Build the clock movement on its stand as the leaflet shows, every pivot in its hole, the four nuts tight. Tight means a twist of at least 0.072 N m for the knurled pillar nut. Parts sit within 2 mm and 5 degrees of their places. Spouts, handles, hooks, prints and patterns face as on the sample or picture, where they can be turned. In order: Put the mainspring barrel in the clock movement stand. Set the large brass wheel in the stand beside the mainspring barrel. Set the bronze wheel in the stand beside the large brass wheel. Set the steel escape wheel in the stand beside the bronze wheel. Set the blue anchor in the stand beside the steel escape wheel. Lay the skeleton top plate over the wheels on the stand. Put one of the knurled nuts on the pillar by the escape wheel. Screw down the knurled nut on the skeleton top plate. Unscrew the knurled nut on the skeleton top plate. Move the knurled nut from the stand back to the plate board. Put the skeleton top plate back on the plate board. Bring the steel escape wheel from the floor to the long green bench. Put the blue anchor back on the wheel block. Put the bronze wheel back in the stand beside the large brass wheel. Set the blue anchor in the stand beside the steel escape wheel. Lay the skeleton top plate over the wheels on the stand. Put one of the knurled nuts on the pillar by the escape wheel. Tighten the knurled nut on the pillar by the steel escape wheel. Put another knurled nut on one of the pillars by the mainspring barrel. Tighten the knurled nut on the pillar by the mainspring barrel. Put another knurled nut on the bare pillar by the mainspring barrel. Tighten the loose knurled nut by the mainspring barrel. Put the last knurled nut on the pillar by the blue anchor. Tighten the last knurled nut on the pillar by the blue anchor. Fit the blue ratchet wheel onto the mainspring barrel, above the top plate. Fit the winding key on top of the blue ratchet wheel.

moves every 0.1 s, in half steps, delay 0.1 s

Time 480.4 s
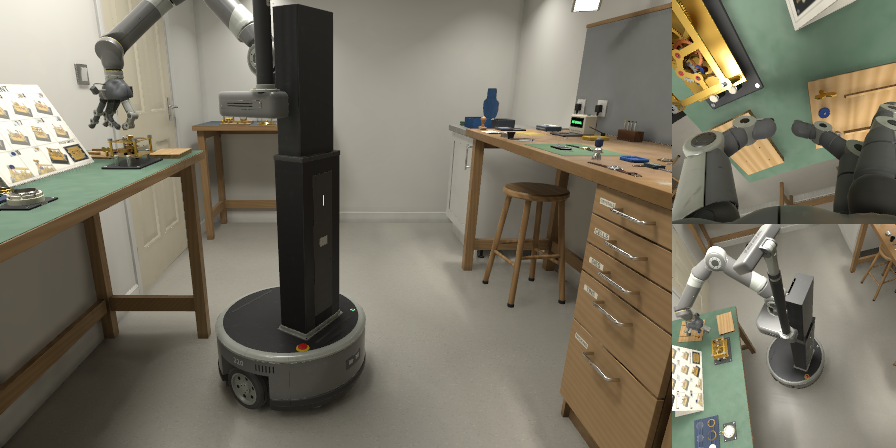C517 R299532665499600501415499553018t500478657i530622659m500520660r470624657e378406681

R439520595501554501500e468548525
R441524591503552503500e466554525
R445528584503548503500e467552518
R458526563501536501500
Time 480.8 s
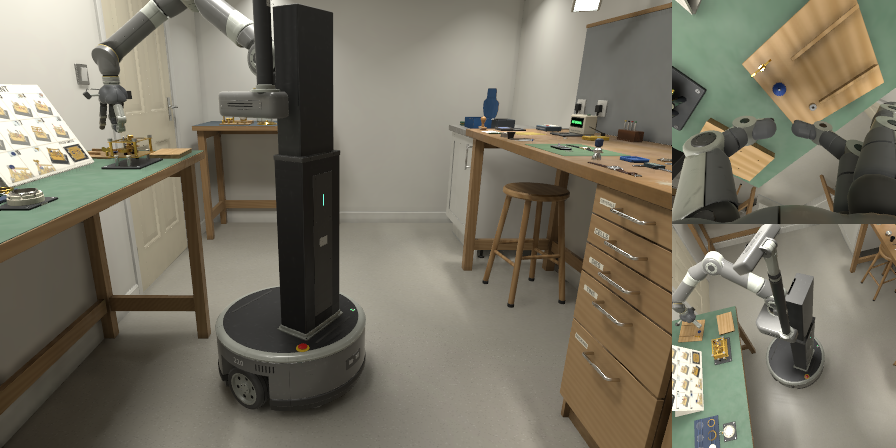C517 R286537686499600502444498583018t500478657i530622659m500520660r470624657e370418686

R471524542501524501500
R486524520503512503500
R496520507
R500512500
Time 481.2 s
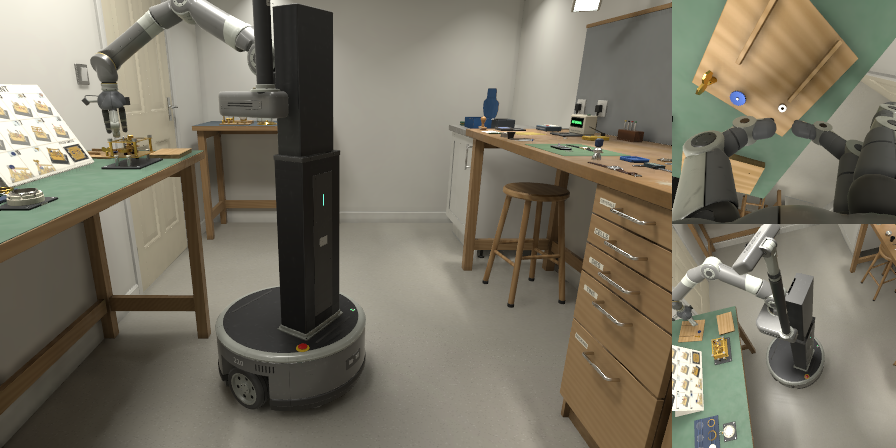C517 R281542694499600503458497591018t500478657i530622659m500520660r470624657e366424687

hold
hold
R501498499
hold
